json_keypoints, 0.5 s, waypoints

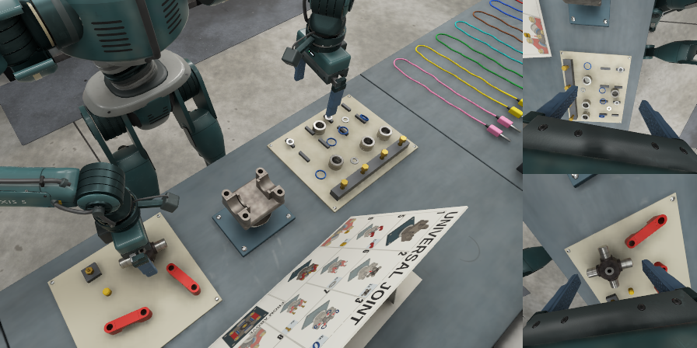R 414 -225 72, 1 0 -100, 98 -21 1, 110. L 405 223 203, 0 1 -100, -99 16 1, 110. Base. Camera 761 -211 716, -43 35 -83, 62 78 1
{"right": {"points": [412.9, -225.5, 192.2, 350.2, -211.2, 71.9, 477.2, -239.0, 72.6]}, "left": {"points": [405.6, 221.9, 323.4, 340.9, 233.7, 203.8, 469.1, 212.4, 203.0]}, "base": [0.0, 0.0, 0.000]}

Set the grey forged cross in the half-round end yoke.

{"right": {"points": [413.8, -236.3, 184.2, 350.8, -225.8, 63.6, 479.1, -246.9, 64.8]}, "left": {"points": [405.6, 221.9, 323.4, 340.9, 233.8, 203.8, 469.1, 212.4, 203.0]}, "base": [-0.3, -0.2, 0.000]}
